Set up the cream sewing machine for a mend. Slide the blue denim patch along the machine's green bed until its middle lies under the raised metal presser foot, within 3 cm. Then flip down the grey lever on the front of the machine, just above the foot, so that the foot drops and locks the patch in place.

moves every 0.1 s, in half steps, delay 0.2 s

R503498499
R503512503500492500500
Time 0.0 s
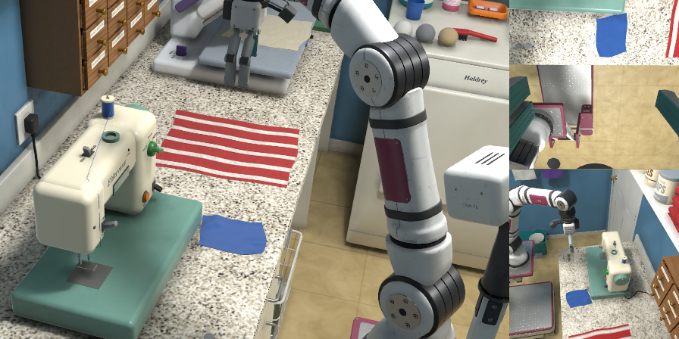C533 R508660588499600500523500597120e562625524

R505534510500478500500
R505552517500466500500
R506558519500464500500
R506562519500462500500
R506560517500462500500
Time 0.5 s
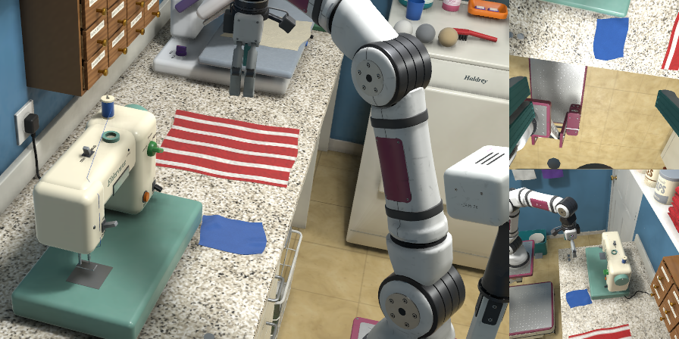C533 R509669591499600500505500600120e563625524

R506558517500464500500
R506558519500464500500
R504560518499464502500
R506560517501464503500
R506560517502462501500
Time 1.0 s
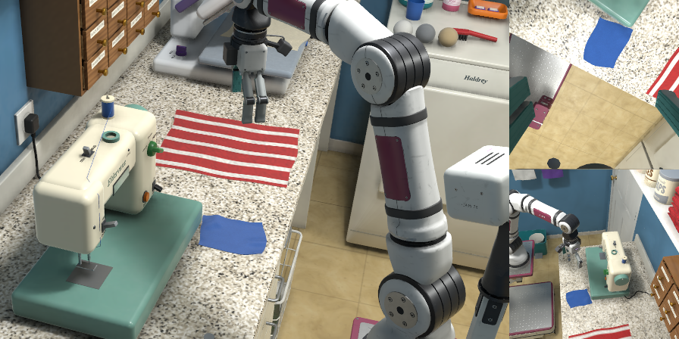C533 R510686596500600500471500596120e563626527

R504558518500462500500
R504558518500464500500
R506560519500464500500
R506560519502464501500
R506560519502464501500
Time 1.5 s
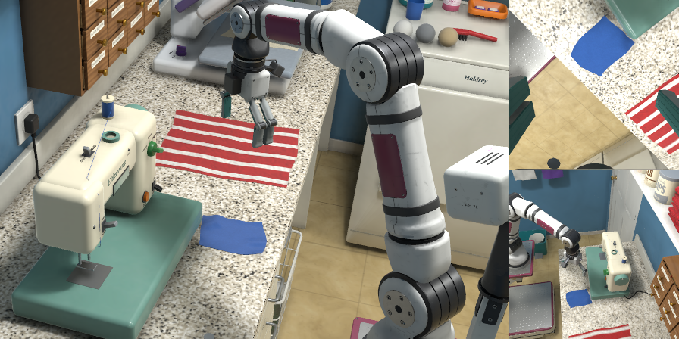C533 R511703602500600500440500580120e562628531

R506558517500462500500
R506558519500462500500
R504560518499464502500
R506560519499464502500
R505558517502464501500
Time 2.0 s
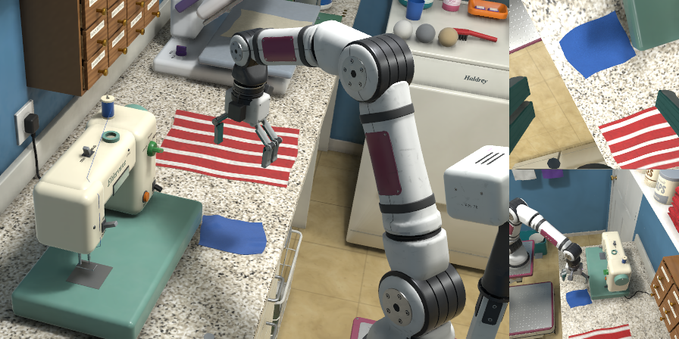C533 R512720607500600500416500554120e560631538

R505558517502464501500
R506558519500464500500
R506558519500464500500
R505558517500464500500
R505558517501464503500
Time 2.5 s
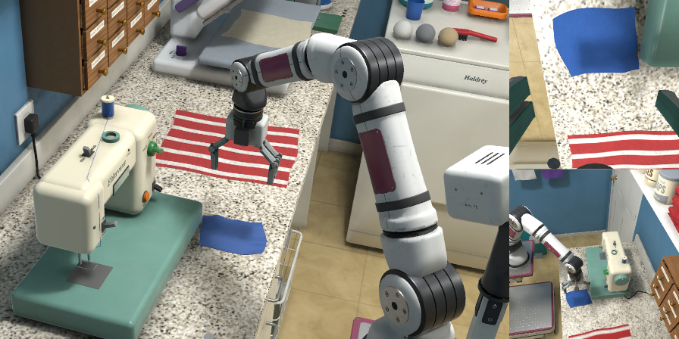C533 R513737613500600500403500523120e558637547

R504540512501474503500
R504516506
hold
hold
hold
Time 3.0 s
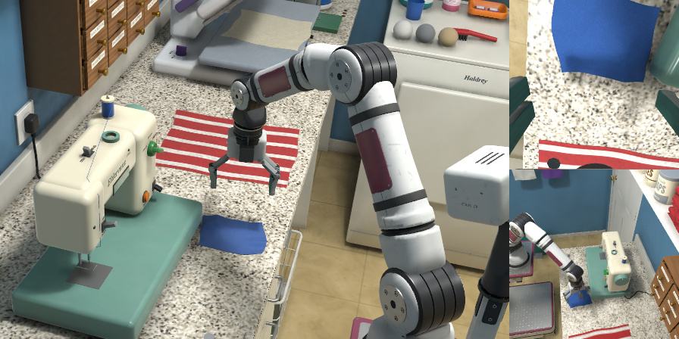C533 R514748616500600500400500500120e557642555

R501496498
hold
R501492496
hold
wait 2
R510510485500500500460
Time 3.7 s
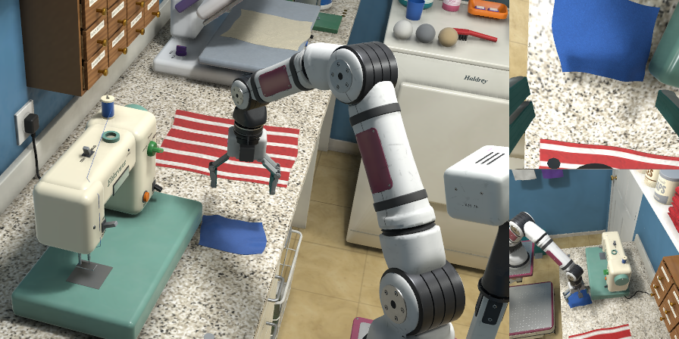C533 R514748616500600500400500501120e558642554

R519526471500500500460
R526542458500500500460
R529552455501500498460
R523560466501500498468
R515564478
R507554488
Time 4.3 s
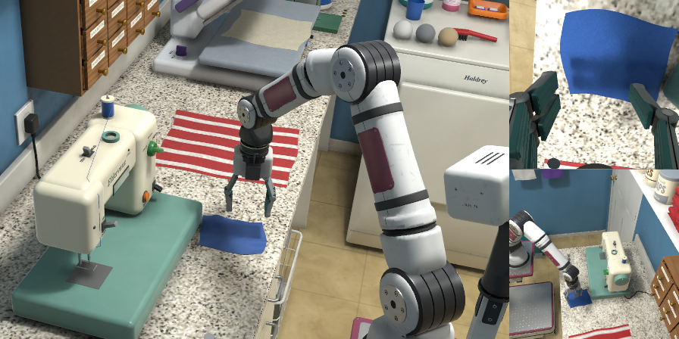C533 R519757609500600500400500501069e558640553

R502538494
R501518498
hold
hold
hold
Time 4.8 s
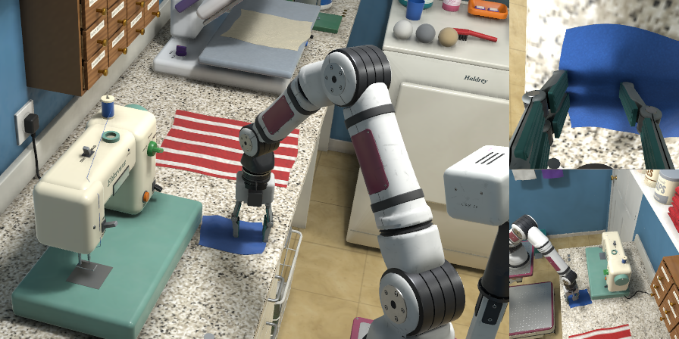C533 R520770606501600500400501501054e556645557

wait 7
R501498498
R501500498
hold
R500500500
hold
hold
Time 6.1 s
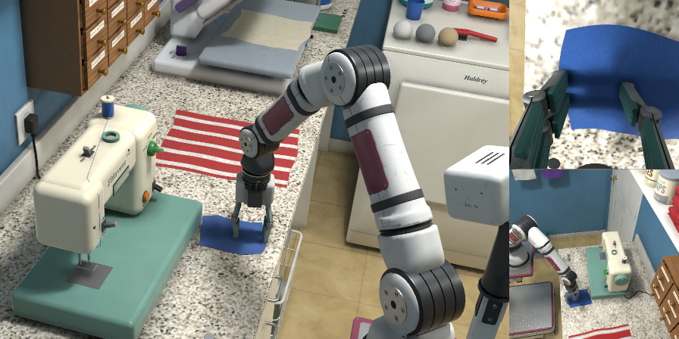C533 R520770606501600500400501501054e556645557

hold
hold
hold
R503498499
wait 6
R501500498499502502500
hold
hold
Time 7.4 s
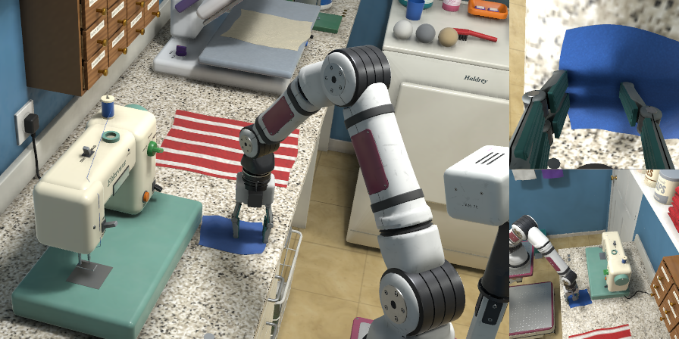C533 R520770606501600500400501501054e556645557

R501498498500500500490
R501498498500500500490
R501500498500500500490
R501500498500500500490
R501500498499500502490
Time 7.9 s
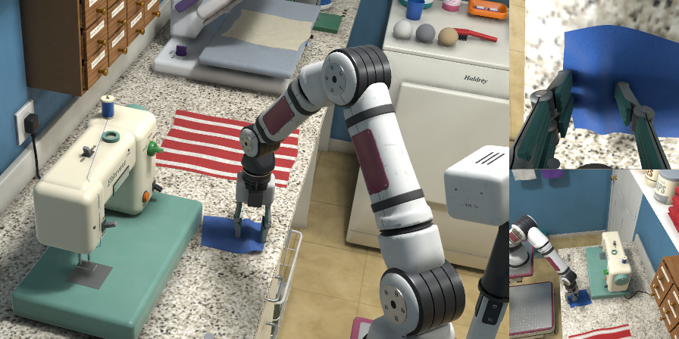C533 R520770606500600500400500502044e556645557

R501500498499500502490
R500500500500500500490
R500500500500498500490
R501498498500498500490
R501498498500500500491
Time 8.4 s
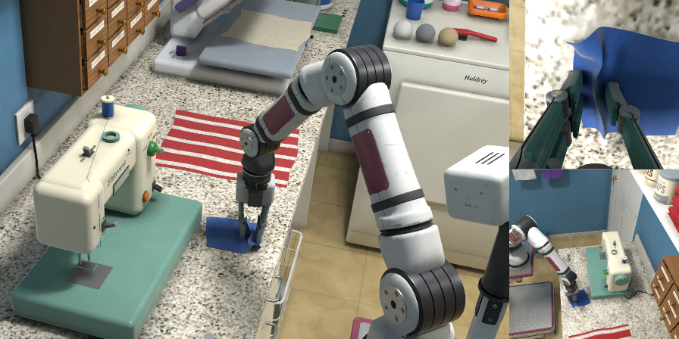C533 R520770606500600500400500502021e556645557

R501498498499500502493
hold
R503498499502500501495
R500500500
R500500500
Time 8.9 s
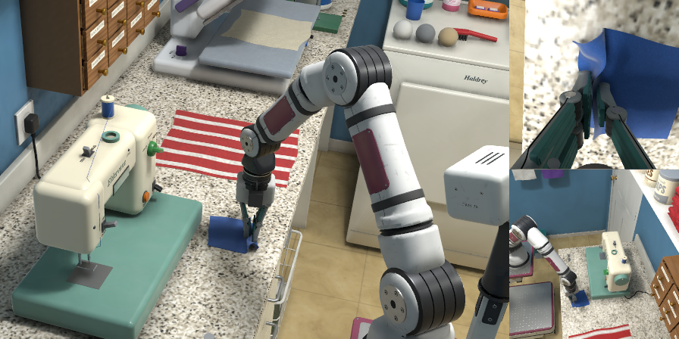C533 R520770606500600500400500501003e556645558

hold
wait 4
R496470499500512500500
R492442499500526500500
R490422498500532500500
R487416500500536500500
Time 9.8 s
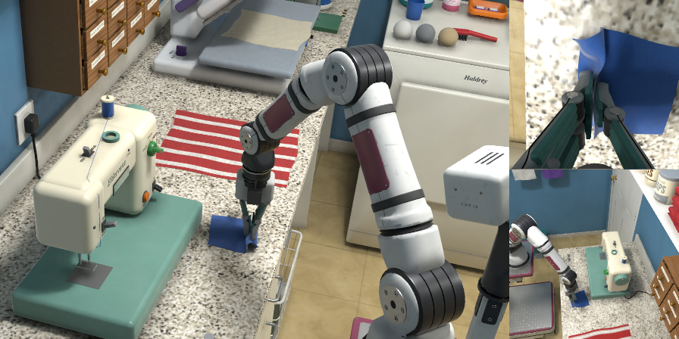C533 R520767606500600500400500507002e556644556

R487412500498538499500
R485412499498538499500
R487410500501538498500
R487414500501536498500
R484418498500536500500
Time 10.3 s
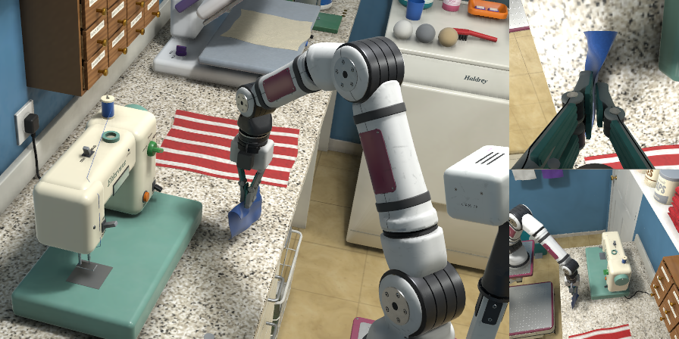C533 R516744606500600500409500540002e558636546

R479428499500538500500
R474442497500538500500
R470454495500538500500
R468466495500536500500
R466476494500538500500
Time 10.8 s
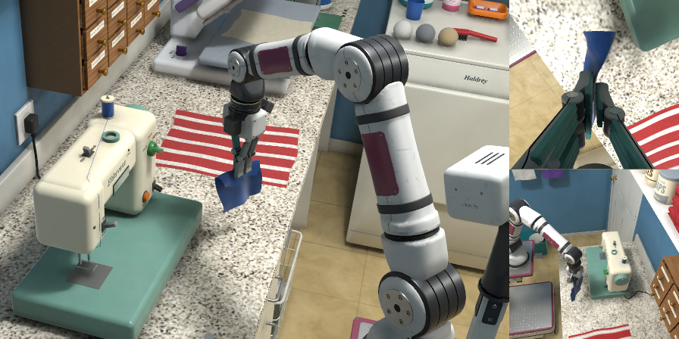C533 R510725605500600500428500569002e558632539

R464484493500538500500
R462490492500536500500
R460494492500536500500
R459498491500538500500
R458500493500538500500
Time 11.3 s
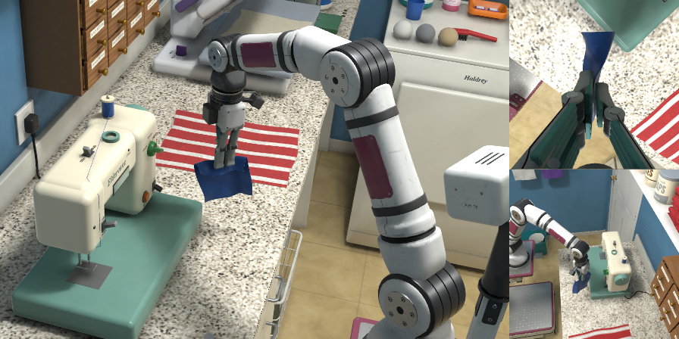C533 R500721604500600500456500590002e552634538

R456502492500536500500
R455504490500536500500
R454504492500538500500
R454504492502538501500
R455504490502538501500
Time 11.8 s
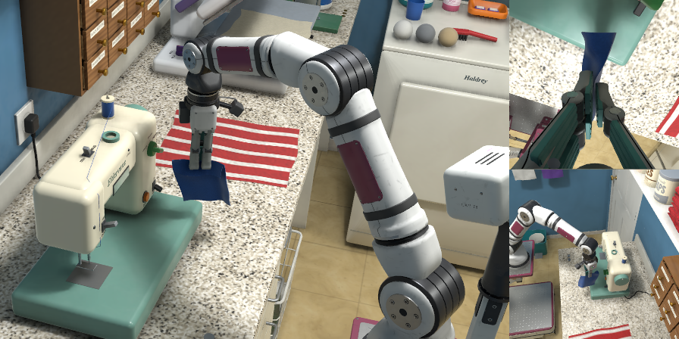C533 R487722602500600500490500599002e544638538

R457504490500538500500
R460502492500532500500
R476500495500520500500
hold
hold
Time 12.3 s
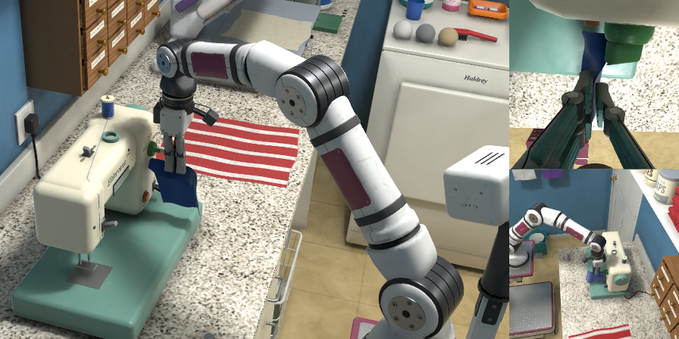C533 R475724600500600500522500598002e535644538

hold
hold
hold
hold
hold
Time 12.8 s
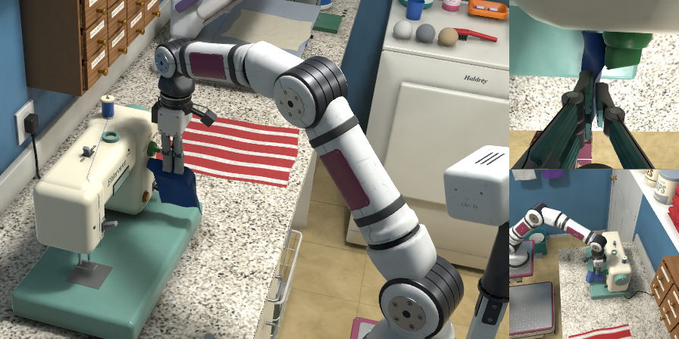C533 R475724600500600500523500597002e535644538

hold
hold
hold
hold
hold
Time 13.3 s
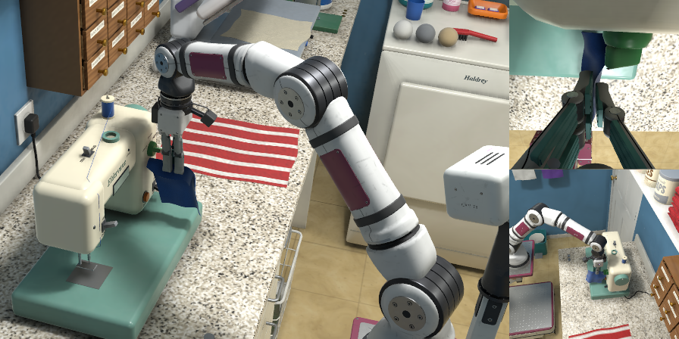C533 R475724600500600500523500597002e535644538

hold
hold
R492510476
R481524448
R474532431
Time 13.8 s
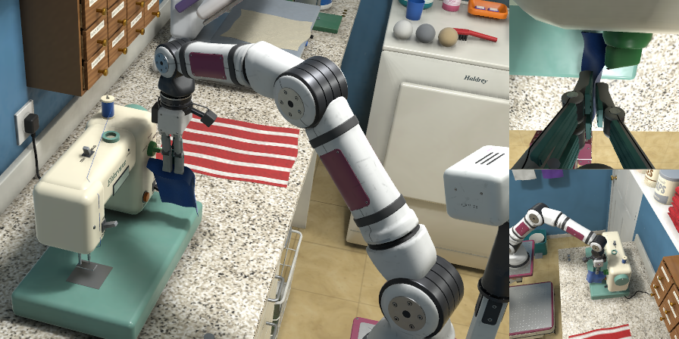C533 R475724599500600500523500597002e535644538

R472534426
R473538424
R474542426
R475548429
R476554432
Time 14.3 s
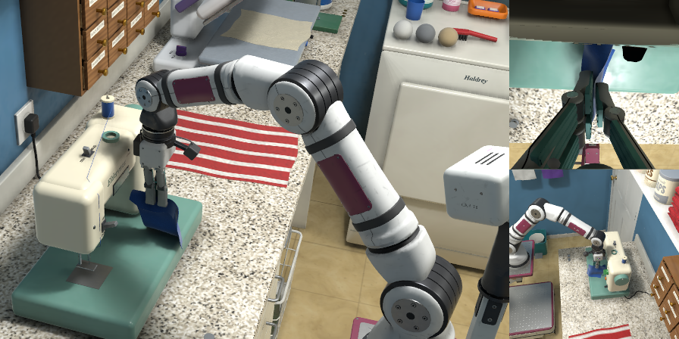C533 R467735581500600500523500597002e532643530

R480558439
R486562452
R494558475
R501544498
R502522505
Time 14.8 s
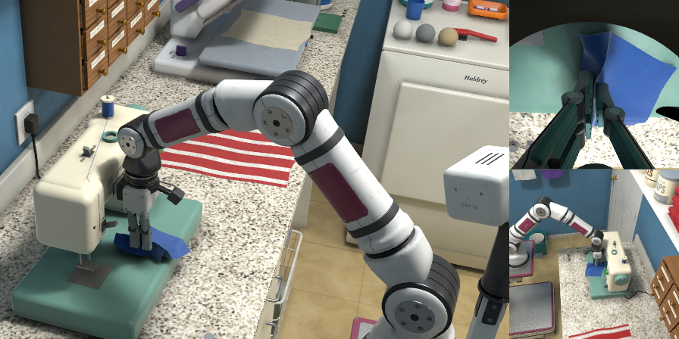C533 R462751565500600500523500597002e526645524

R501504503
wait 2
R502500501
R502498501502500501540
R502498501502500501540
R503498499500500500540
R503500499500500500540
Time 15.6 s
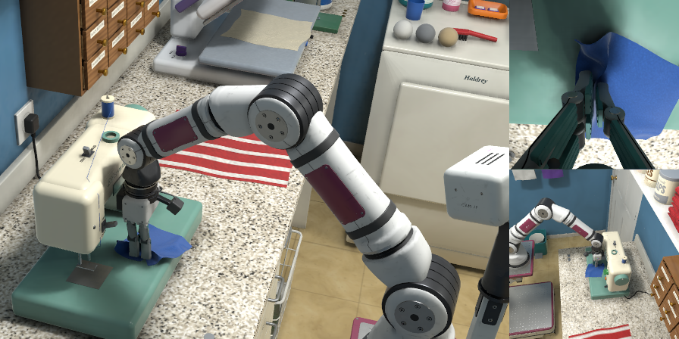C533 R462755566500600500523500597004e524647525

R503500499500500500521
hold
R503494499
R504474500e506490489
R509454499501500503540e516480487
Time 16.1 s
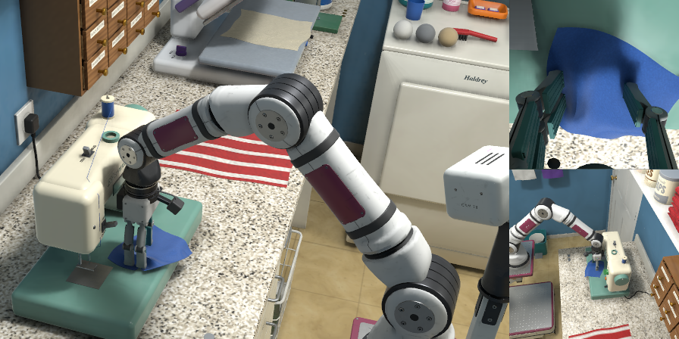C533 R462755566500600500523500597062e524647525

R520446497504500508540
R534450495503500514540
R545458493506502524525
R551468493507502528500
R554472492508502531500
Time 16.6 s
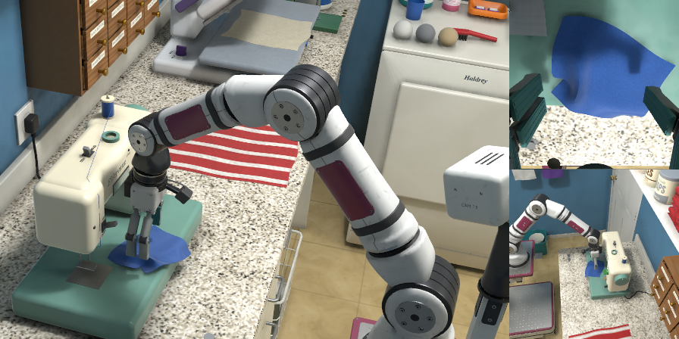C533 R466745565495600501523500597104e532640522

R554472492507502533500
R554474492506502530500
R550476493506502525500
R529484496505502517500
hold
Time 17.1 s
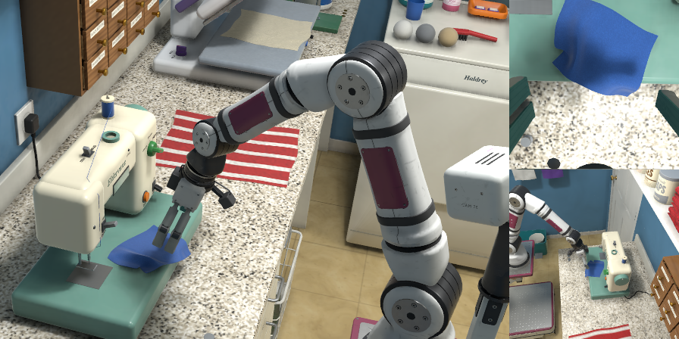C533 R480738564467594509526500597120e555626518

hold
R502498501
R500498500499500502460
R491506501498504512460
R485514507497510525460
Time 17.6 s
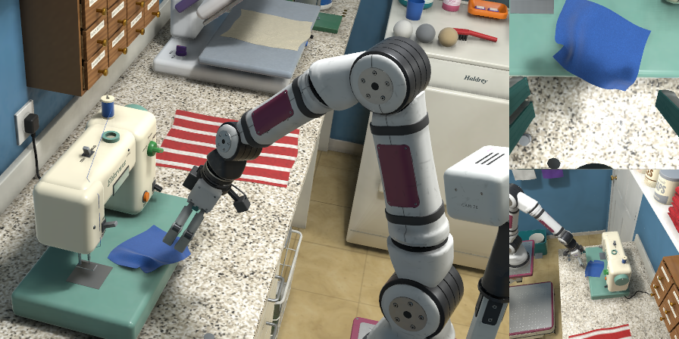C533 R483737563460591511527500596120e561624517

R486514510500510523460
R492506505501506515463
R494504500498502510500
R497502503499502508500e512506526
R495512502500502506500
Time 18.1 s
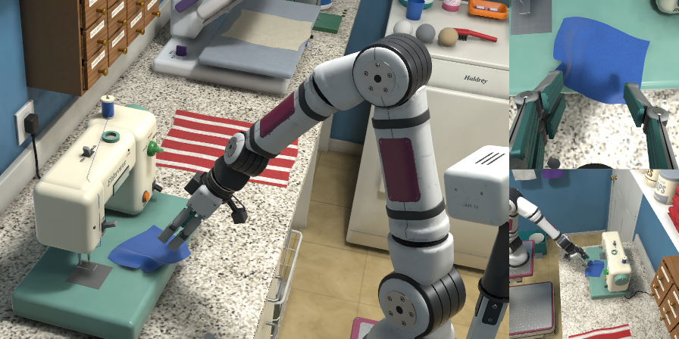C533 R480740565448585513532505595054e563625524

R494520500500502506500
R495510502501504509500
R498490506500504513500e573534604
R498492506499506515500e583556627
R491498507499508521500
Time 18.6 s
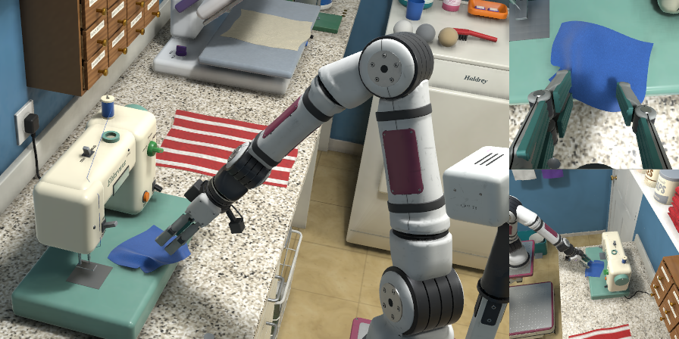C533 R479745565443581515534507594047e569629538

R481498510500510528500
R481508512500510530500e549608616
R482522508498508527500e529612600
R489534502500504517500e510598576
R494538500e500574553
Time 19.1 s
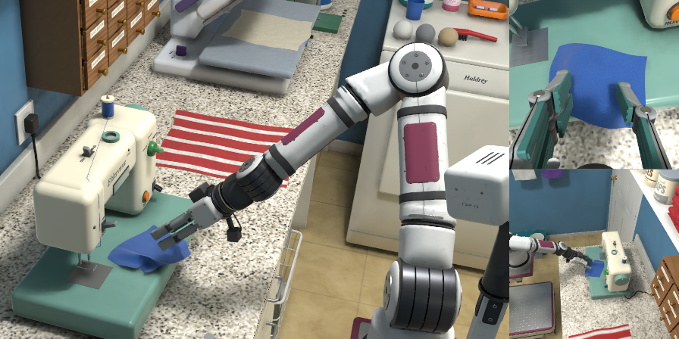C533 R476746568431570519540514591047e587650571

R499526497499500502500e495540526
R501508498
hold
hold
hold
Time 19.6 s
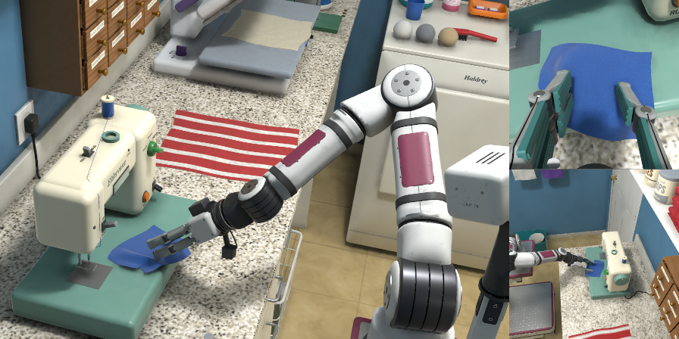C533 R474754569426565520540518590047e588666583

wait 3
R501500498
hold
R501502498
hold
R503502499
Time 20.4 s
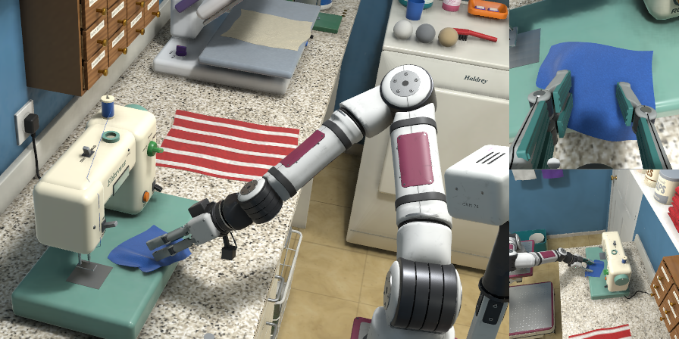C533 R474755568426565520540518590047e588666583

hold
hold
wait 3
R500498500
R500500500
R501502498
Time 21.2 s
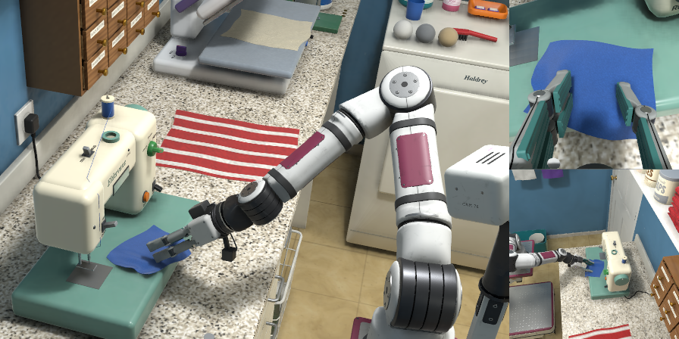C533 R474755568426565520540518590047e588667583

R501502498
hold
hold
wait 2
R499502491500498500500
R494502476501494498500
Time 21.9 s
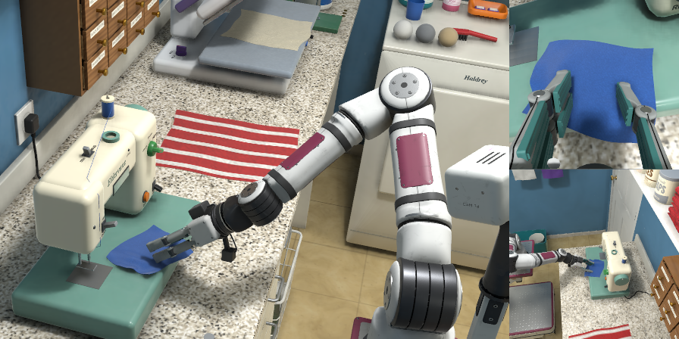C533 R474756569426564520540518590047e588668584

R487502459501488498500
R483500449500482500500
R480500439500480500500
R479502437501478498500
R475500435501478498500
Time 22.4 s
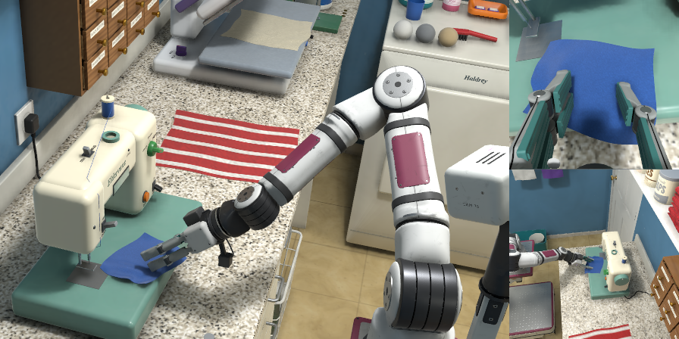C533 R471756560424564513531518593047e584667583

R470500438500478500500
R466502443500482500500
R465500451501484498500
R468500458501486498500
R474500467500488500500
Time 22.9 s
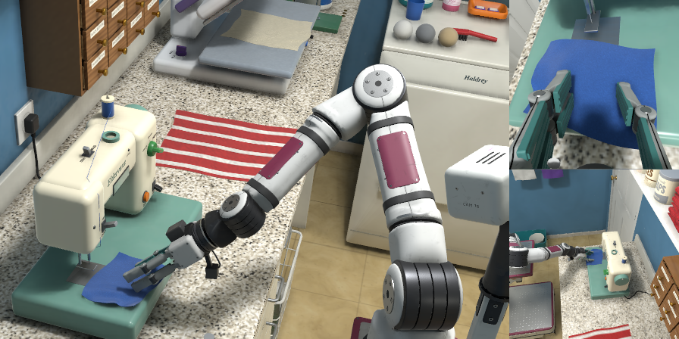C533 R463756545424564499514518597047e574666582

R483500477
hold
hold
hold
R517482500
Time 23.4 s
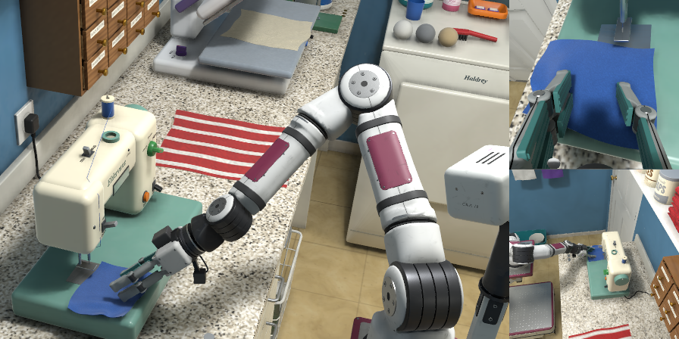C533 R458756539424565494508518598047e567665580

R532474501503498499500
R533490502
R523518502
R512520502
hold
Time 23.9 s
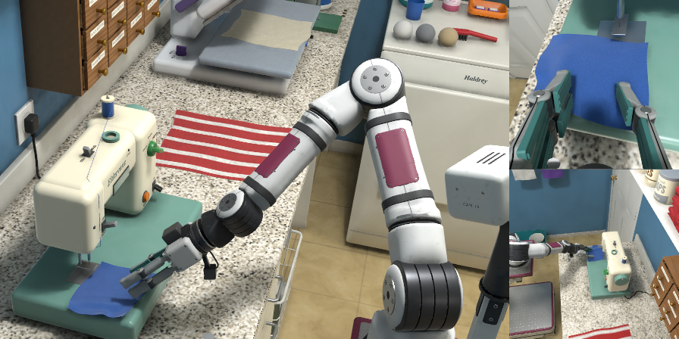C533 R463754540424565494507517598047e571662578

hold
R501500498498500499500
hold
hold
R489500502
R472500507
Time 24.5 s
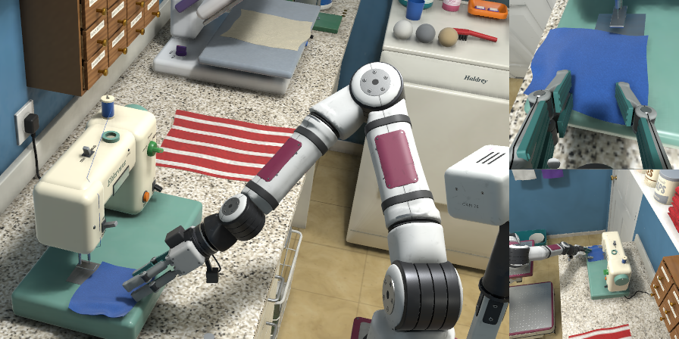C533 R464756540424565494507517598047e572665580

R457500512
R453500512
R450500514
R453500512
R460500509
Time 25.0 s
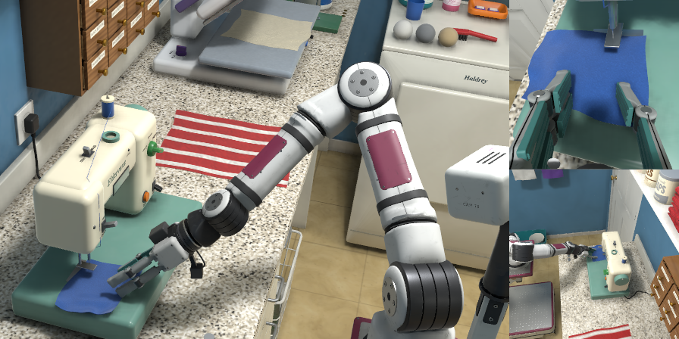C533 R455756543424565494507517598047e566664578

R470500506
hold
R492500499
hold
hold
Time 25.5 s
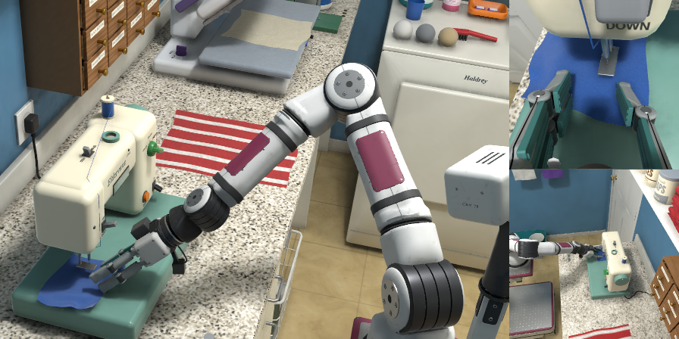C533 R448756545424565494507517598047e559663576

R512484496
R529470491
R548460486
R558458481
R556446480501498498500
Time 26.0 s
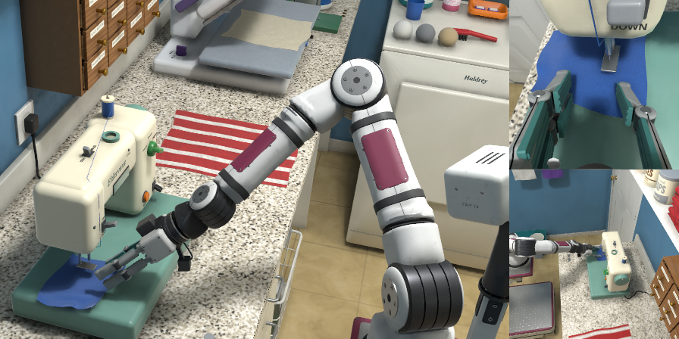C533 R451752544424565494507517598047e562660575

R547438481504498495500
R534438483505498493500
R523444485503498492500
R510464491
hold
